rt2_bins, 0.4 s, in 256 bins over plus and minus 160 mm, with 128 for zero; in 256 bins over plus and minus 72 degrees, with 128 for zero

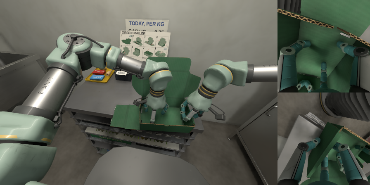R 435 -149 887, -9 19 -98, -11 97 20, 9, tips 0 -19 151, 5 8 145, -6 8 144. L 435 5 867, 0 -1 -100, 53 85 -1, 82, tips 0 48 146, 43 -23 147, -44 -25 147. Base. Head 11 41. Camera 106 16 1304, 73 15 -66, 20 -98 0

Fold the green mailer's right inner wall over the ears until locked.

0 128 128 128 128 128 128 255 128 128 128 128 128 128 128 128 128 128 128 128 128 128 128 118 128 128 128 127 126 127 131 129 128 128 128 128 128 128
